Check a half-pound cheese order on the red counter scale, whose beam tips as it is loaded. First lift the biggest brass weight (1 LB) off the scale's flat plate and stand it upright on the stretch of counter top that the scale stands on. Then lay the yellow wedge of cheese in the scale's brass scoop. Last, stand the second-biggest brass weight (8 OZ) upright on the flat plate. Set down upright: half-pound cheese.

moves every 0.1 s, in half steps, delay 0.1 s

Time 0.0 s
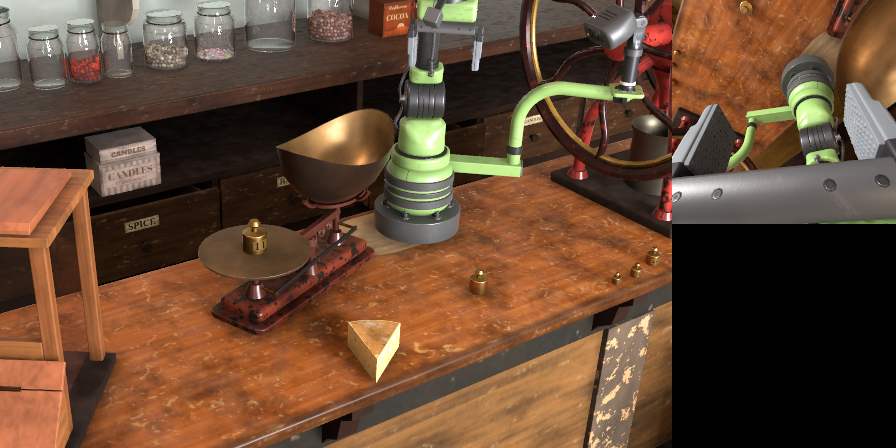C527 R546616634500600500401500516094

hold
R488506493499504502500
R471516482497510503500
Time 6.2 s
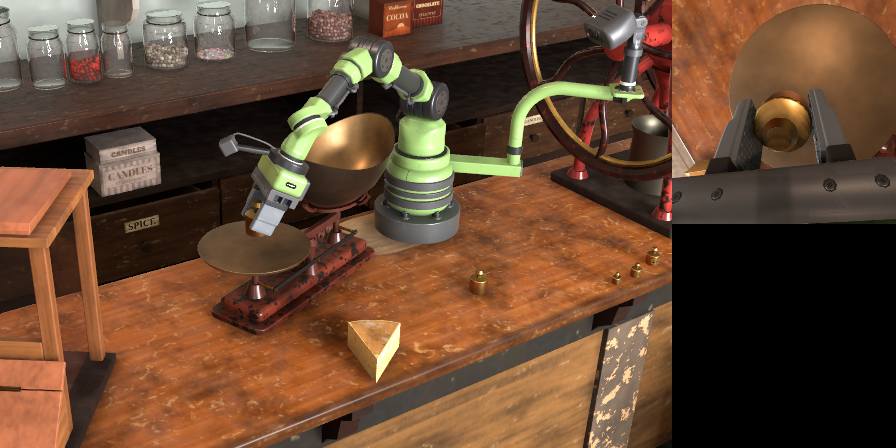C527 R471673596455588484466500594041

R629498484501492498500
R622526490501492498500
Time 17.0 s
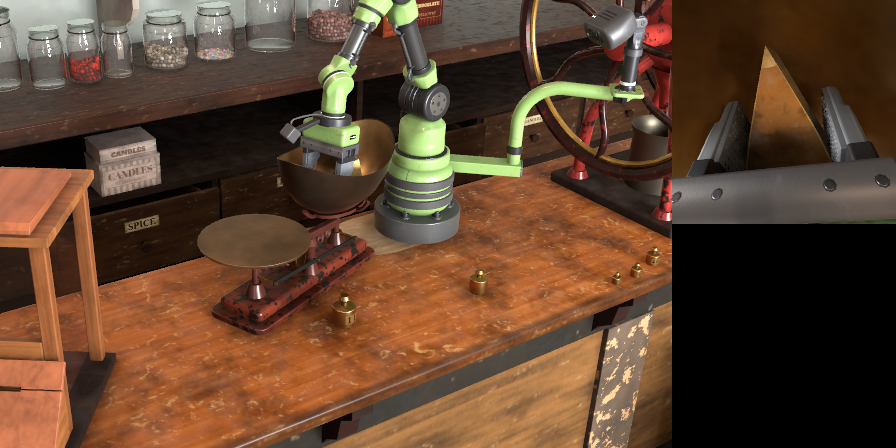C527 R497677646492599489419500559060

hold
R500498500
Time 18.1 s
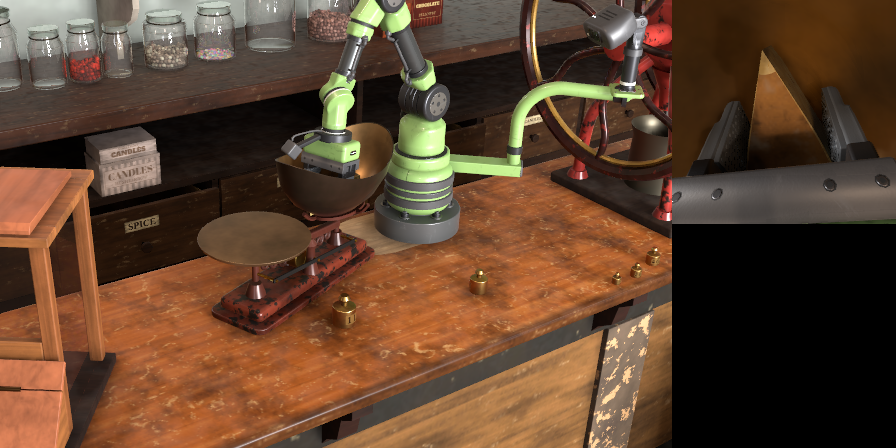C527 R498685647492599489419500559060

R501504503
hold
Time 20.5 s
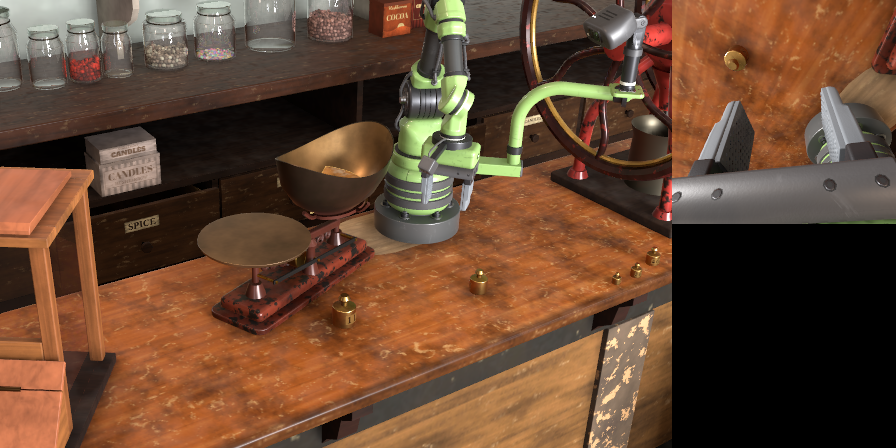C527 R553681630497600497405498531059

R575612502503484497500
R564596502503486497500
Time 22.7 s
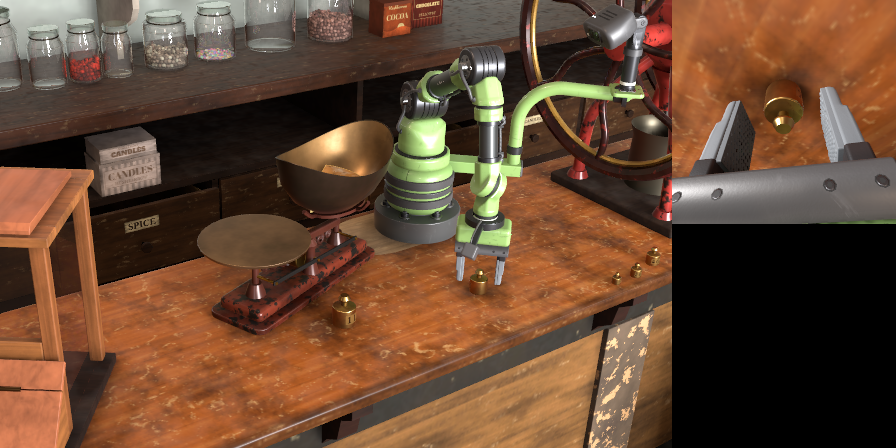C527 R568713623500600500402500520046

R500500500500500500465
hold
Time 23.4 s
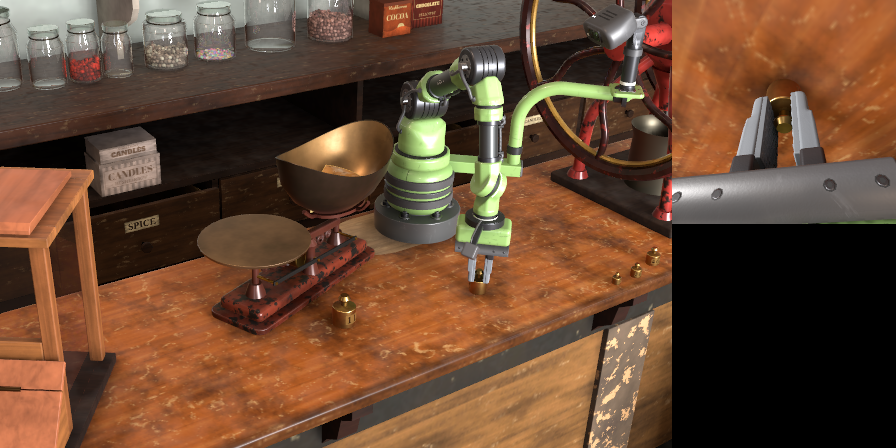C527 R568713623500600500402500520016

R469458492500506500500
R451444487500512500500
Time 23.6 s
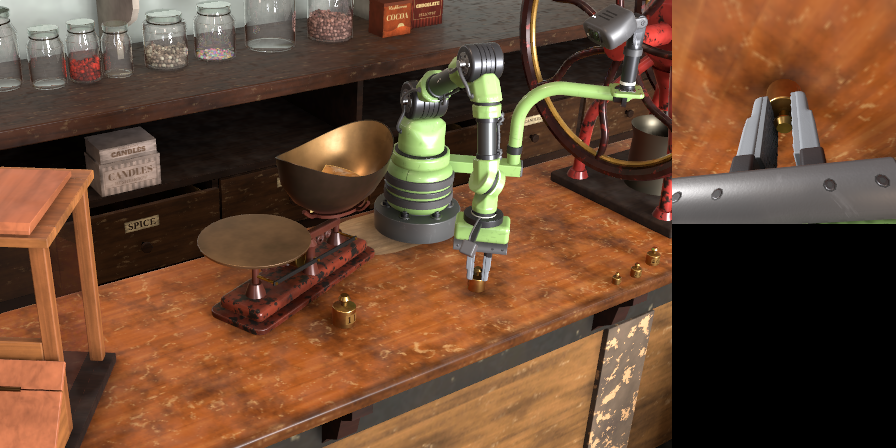C527 R567711623500600500402500520016

R428432482500522500500
R409426479500530500500
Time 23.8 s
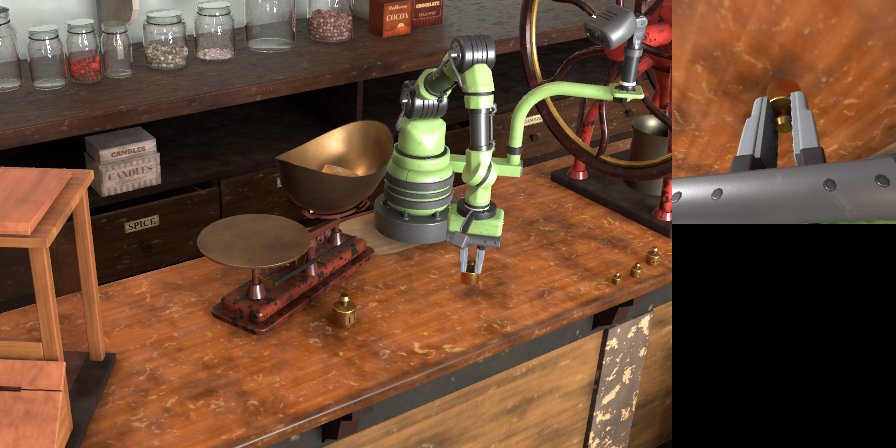C527 R562706622500600500403500524016

R396424476499534502500
R389424476499536502500
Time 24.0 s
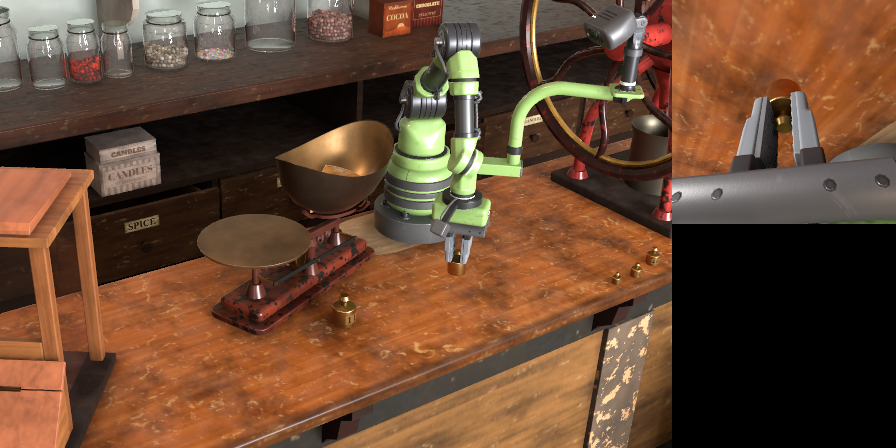C527 R555700620501600500405501533016

R387426475499538502500
R386426474499540502500
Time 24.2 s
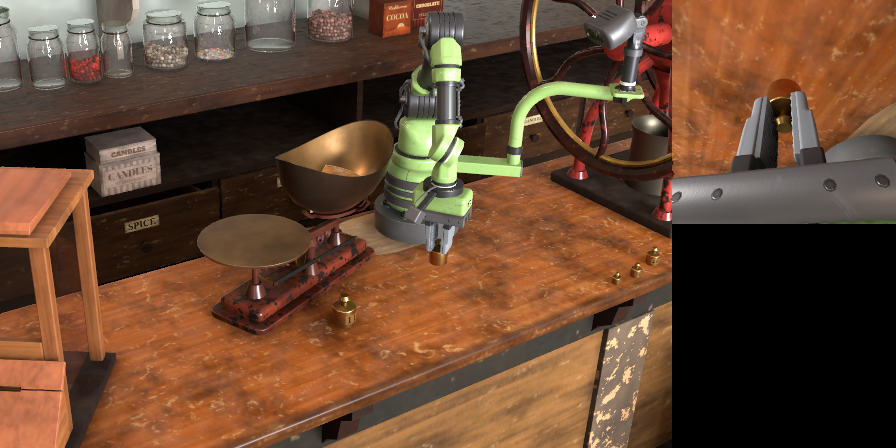C527 R546694618500600500409500542016

R386426472499540502500
R386426472500538500500
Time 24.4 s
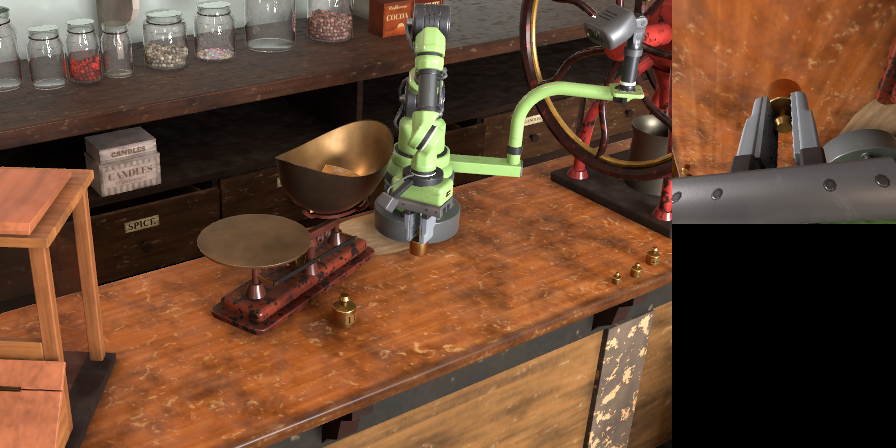C527 R536688616500600500415500552016

R386426474500538500500
R386426474499538502500
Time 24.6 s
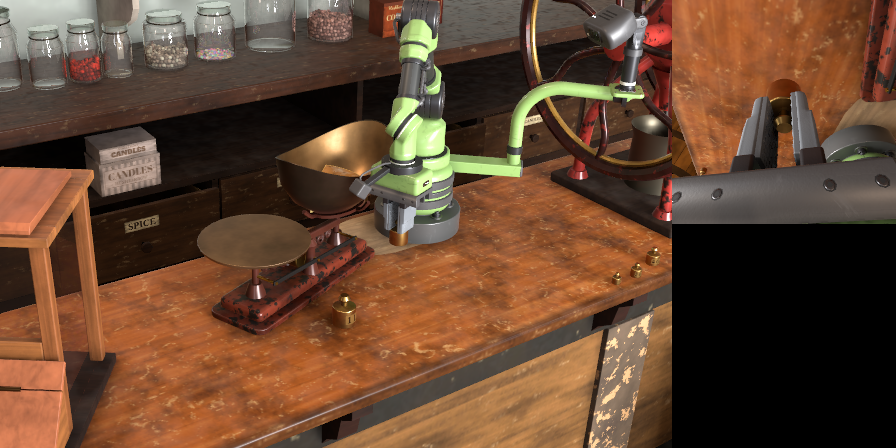C527 R527682613501600500421500561016

R385426476501540503500
R382430477501540503500
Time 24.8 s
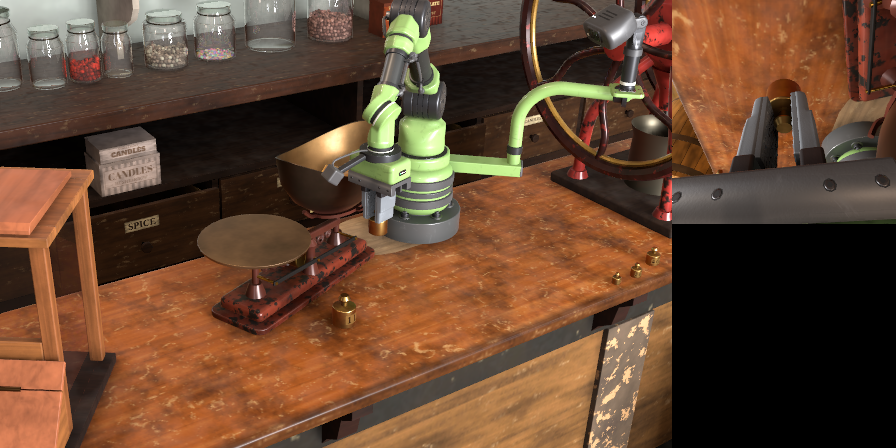C527 R517676611500600500428500569016

R379438480500538500500
R374450487500538500500
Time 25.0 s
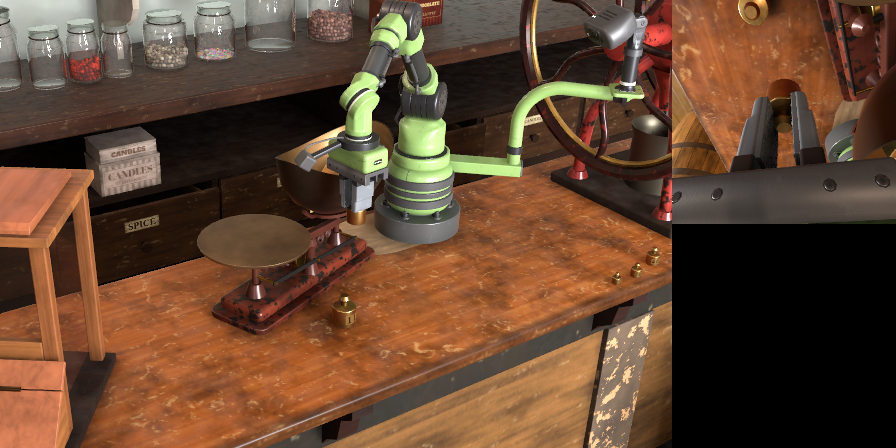C527 R508670609500600501437500577016

R370468492499538502500
R366486496499538502500
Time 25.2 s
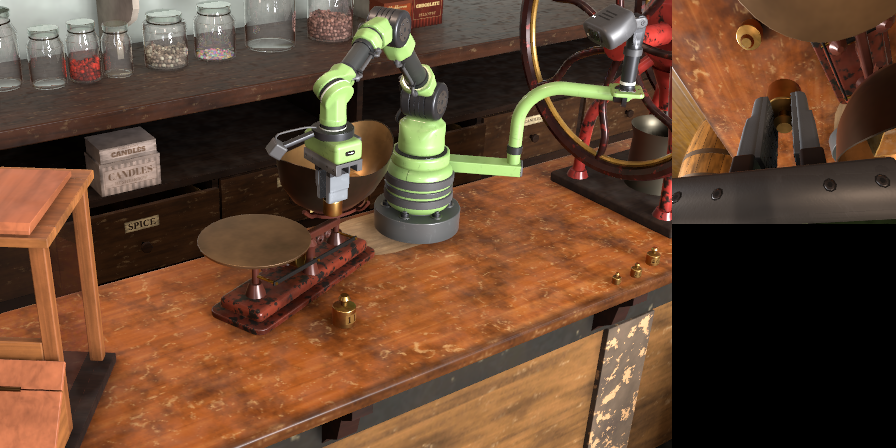C527 R497666608501600501445500584016

R373506499499536502500
R385522502499534502500
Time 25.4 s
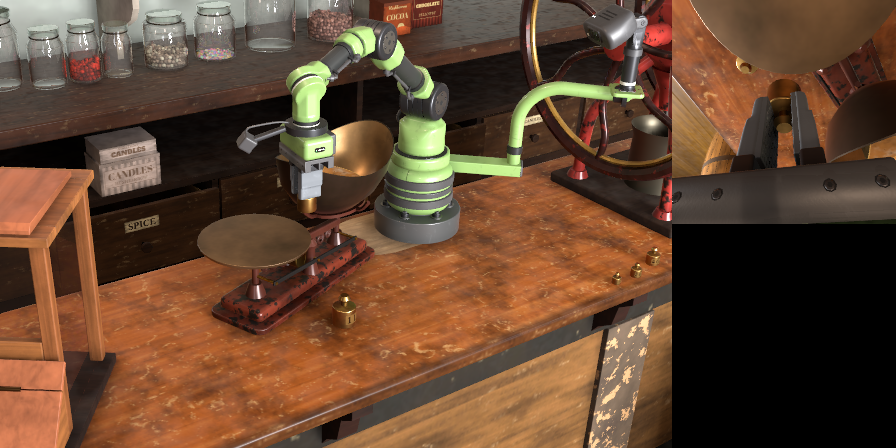C527 R486665608500600500455500589016

R413534502499526502500
R441540502499516502500
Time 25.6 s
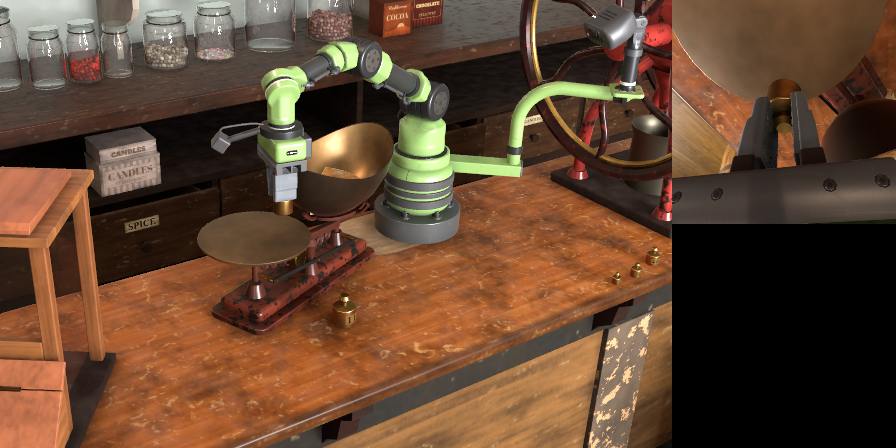C527 R477667608500600500463500593016

R468532500
R485518500
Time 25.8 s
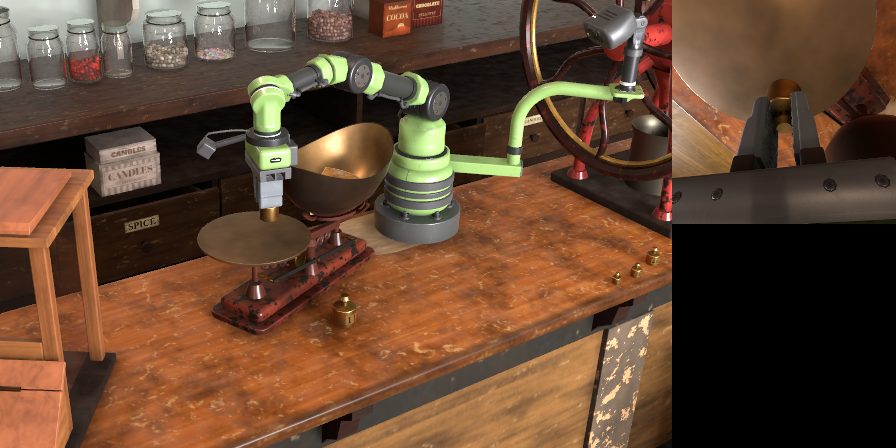C527 R472670608500600500468500595016

hold
hold
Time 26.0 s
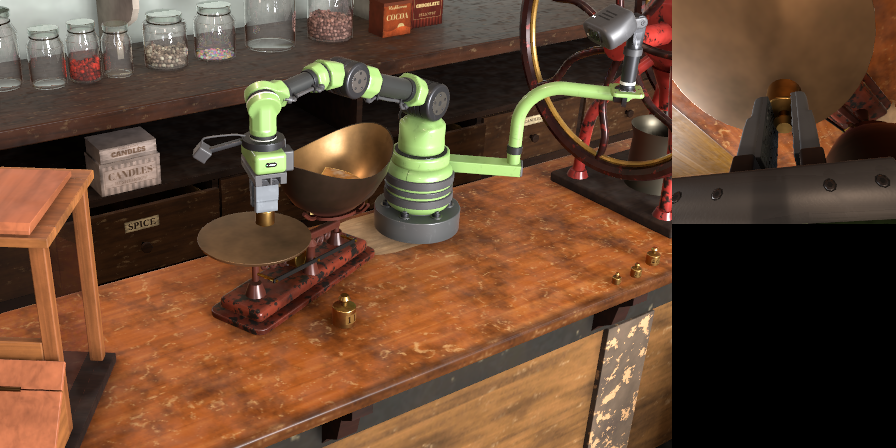C527 R471672608500600500468500595016

hold
R500516500
R500530500
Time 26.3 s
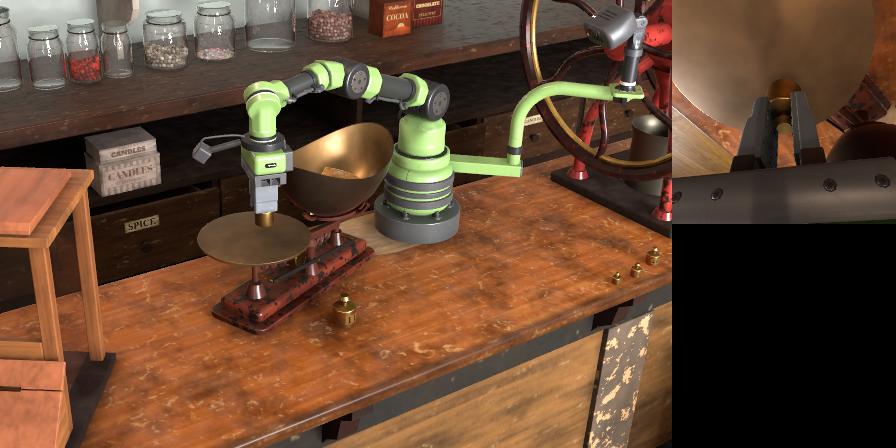C527 R471672608500600500468500595016

R502534501
R502528501
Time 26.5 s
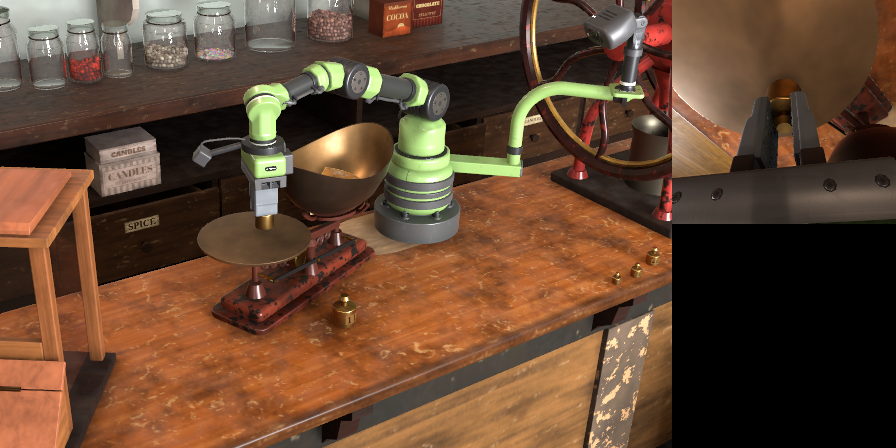C527 R471674608500600500468500595016

R500516500
R500512500500500500526
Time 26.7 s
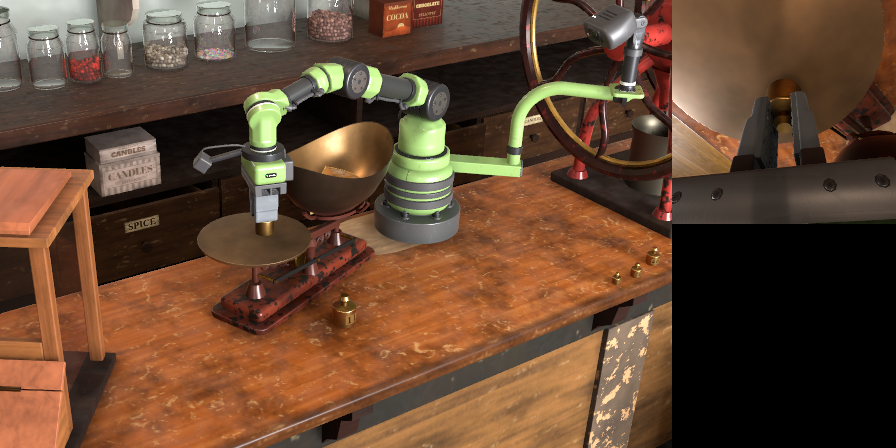C527 R471677608500600500468500595016

hold
hold
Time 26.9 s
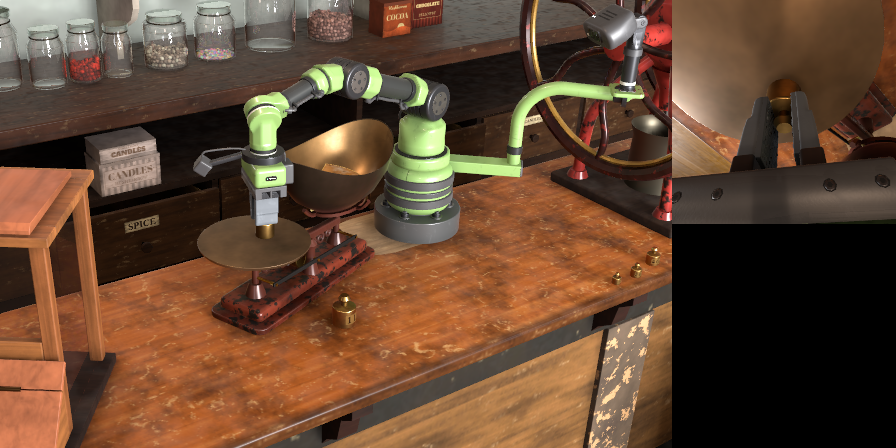C527 R471678608500600500468500595019

hold
hold
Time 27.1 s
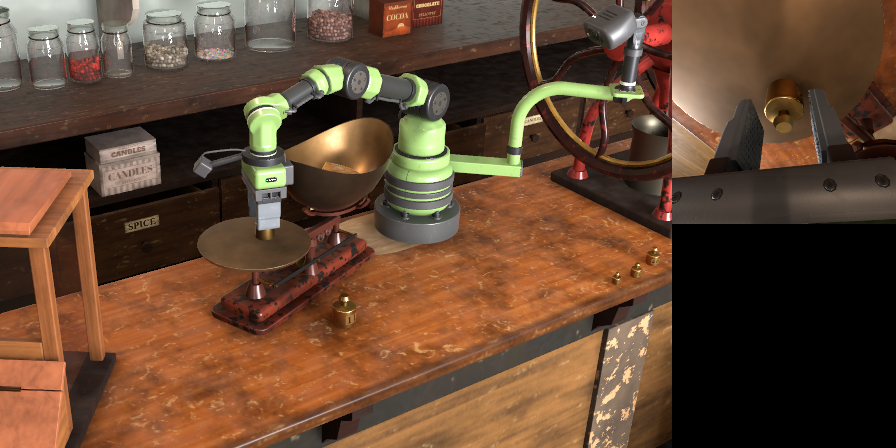C527 R471678608500600500468500595042

hold
R502476501
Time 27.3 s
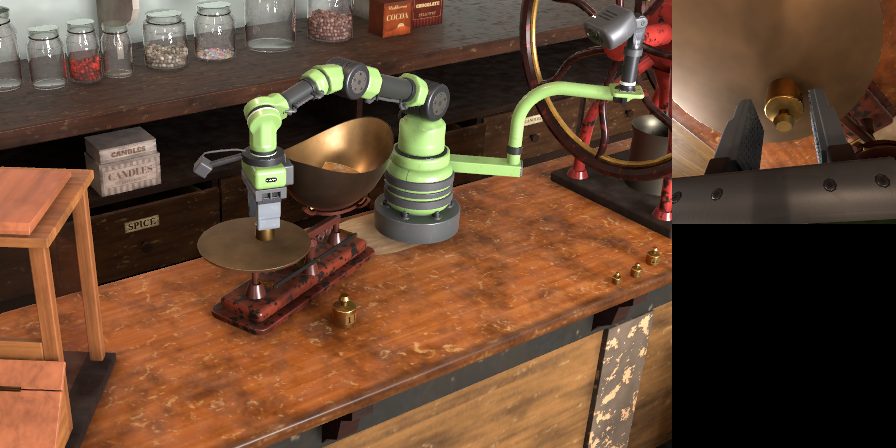C527 R471678608500600500468500595042

R506448502
R516416504
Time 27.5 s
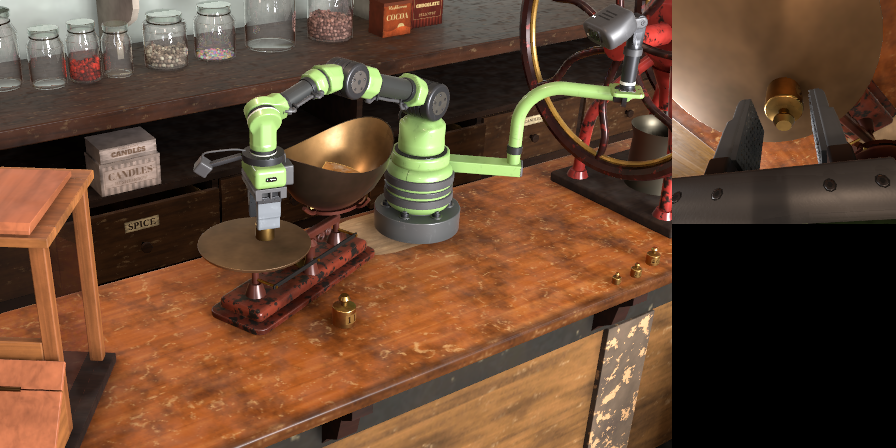C527 R471677608500600500468500595042

R527398508
R537404510
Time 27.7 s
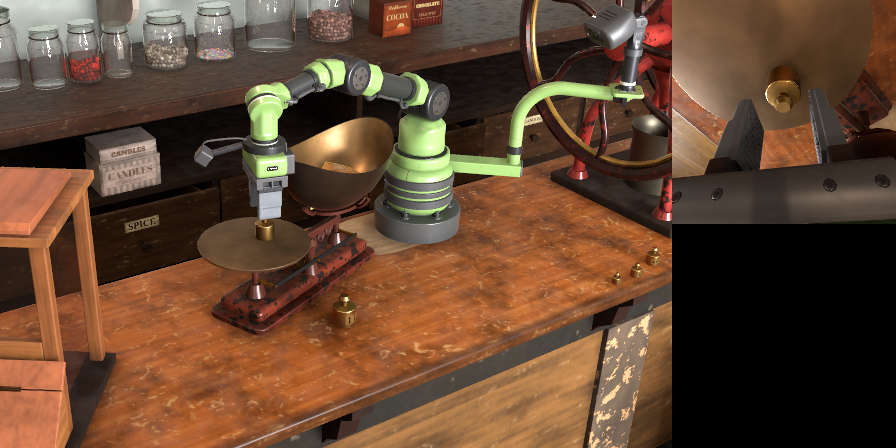C527 R472671608500600500468500595042

R538426513
R529456509
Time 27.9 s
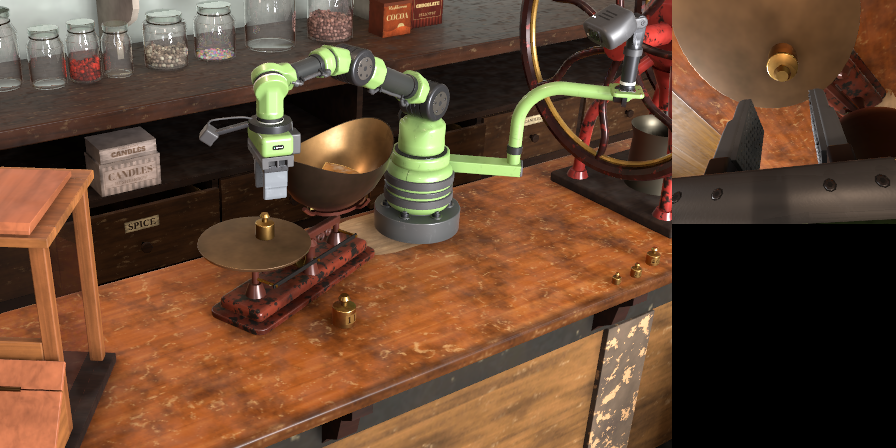C527 R475662609499600500468500595042

hold
hold
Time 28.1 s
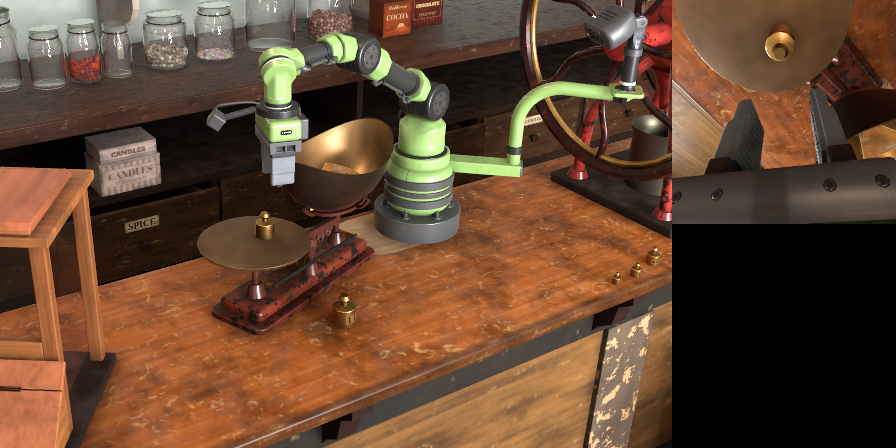C527 R478658610499600500468500595042

hold
hold
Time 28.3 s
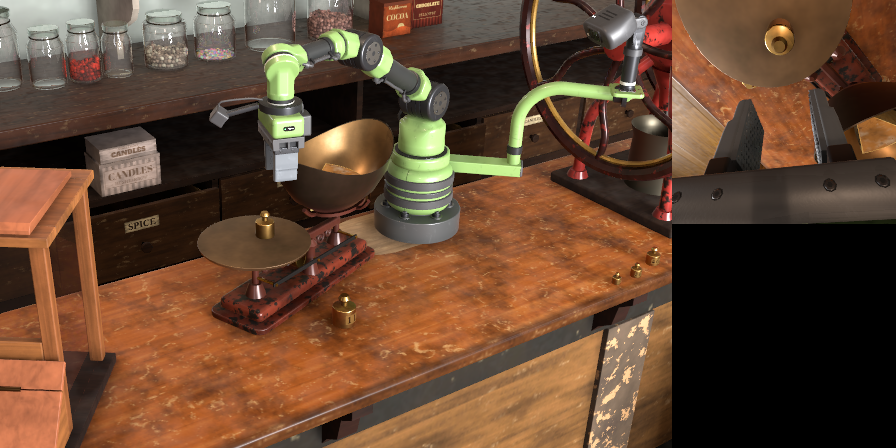C527 R478657610500600500468500595042

hold
hold
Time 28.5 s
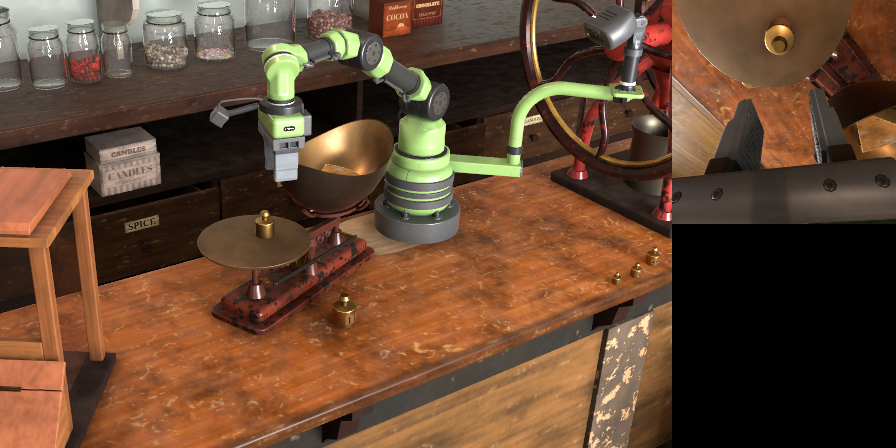C527 R478657610500600500468500595042

hold
hold
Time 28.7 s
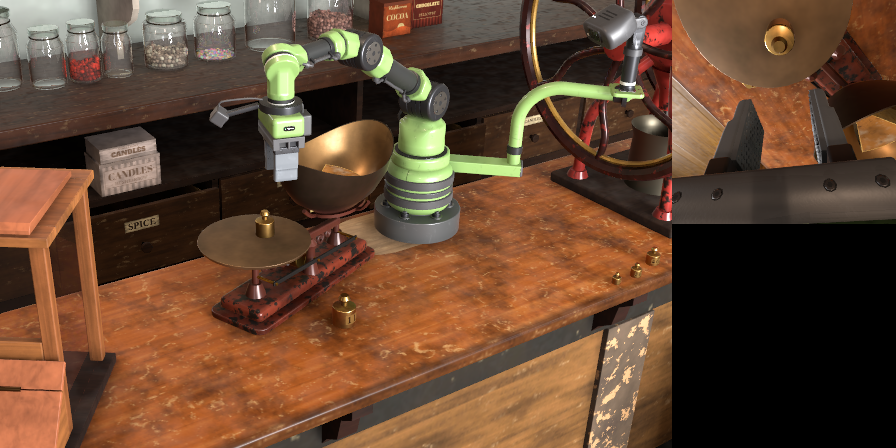C527 R478657610500600500468500595042

hold
hold
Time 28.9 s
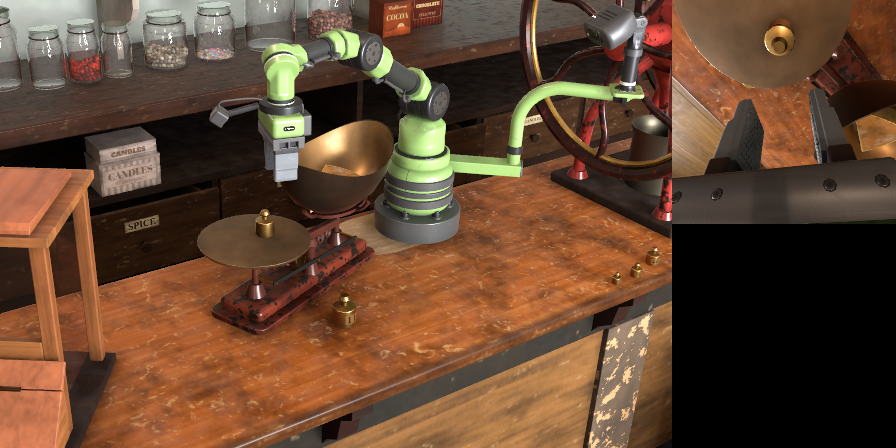C527 R478657610500600500468500595042

hold
hold
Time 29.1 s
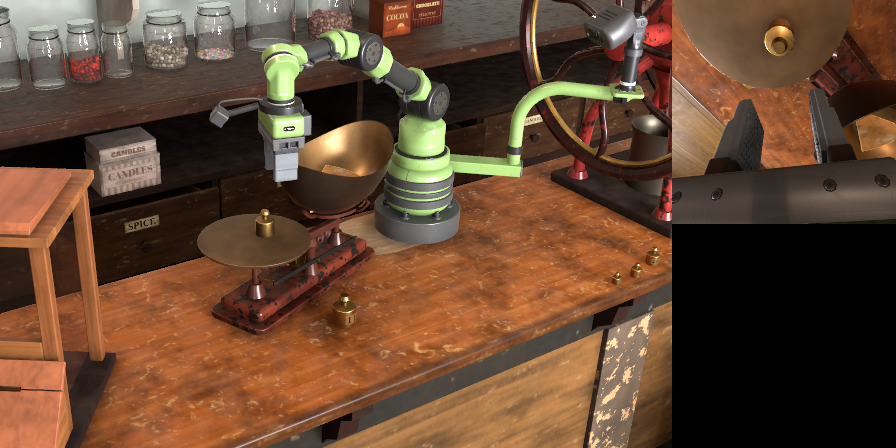C527 R478657610500600500468500595042

hold
hold
